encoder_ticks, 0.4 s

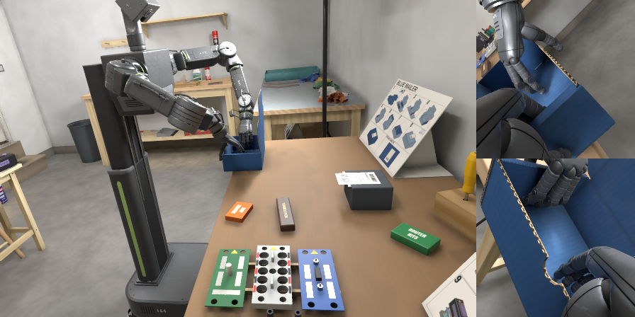R joints 68 31 -108 120 30 -68 79, 377 -21 885, -14 -7 -99, 88 45 -15, 75, tips 13 -4 104, 18 83 105, 3 83 105, -10 83 102, -24 82 89. L joints 99 37 -144 104 -30 16 95, 417 120 889, -1 0 -100, 2 100 0, 4, tips 13 -32 103, 19 -48 105, 4 -48 104, -11 -50 101, -23 -47 92. Torso joints 812. Base. Camera 619 -1187 1360, -16 91 -38, 99 14 -10
2827,2399,817,3417,2384,1276,2944,75,13,-4,104,18,83,105,3,83,105,-10,83,102,-24,82,89,3169,2465,414,3231,1705,2235,3131,4,13,-32,103,19,-48,105,4,-48,104,-11,-50,101,-23,-47,92,812,0,0,2048

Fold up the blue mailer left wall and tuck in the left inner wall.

2838,2387,836,3353,2426,1310,2908,75,13,-5,104,18,83,105,3,82,105,-10,83,102,-24,83,89,3138,2452,462,3139,1719,2309,3102,0,17,-61,86,16,-31,97,4,-40,101,-11,-50,101,-22,-45,91,813,0,0,2048
